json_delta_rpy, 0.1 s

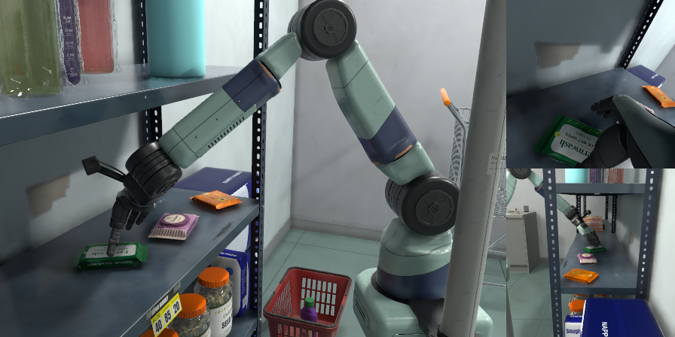R 81 612 881, 5 37 -93, 99 11 9, 96, tips 15 -12 123, 21 106 124, 4 106 125, -13 107 122, -28 104 102. Camera -843 396 1284, 96 -7 -27, -7 -100 2

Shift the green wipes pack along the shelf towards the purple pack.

{}
